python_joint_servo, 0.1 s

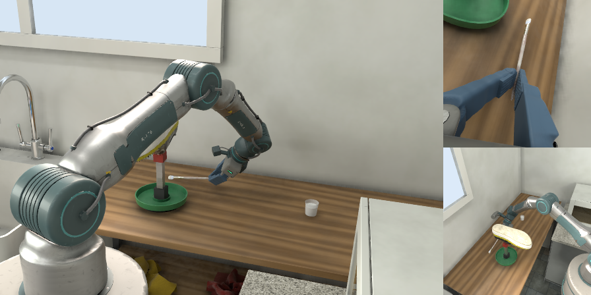R joints 10 62 68 50 59 30, 748 45 42, 14 64 -75, 92 20 35, 3. Torso joints 266. Base. Camera -499 -574 692, 84 40 -36, 44 -90 3
arm.servo_j([0.166, 1.088, 1.193, 0.879, 1.026, 0.528])
arm.gripper.move(0.003)
torso.move(0.266)
base.move(0.000, 0.000, 0.000)

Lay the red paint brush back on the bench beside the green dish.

arm.servo_j([0.164, 1.099, 1.186, 0.876, 1.023, 0.531])
arm.gripper.move(0.000)
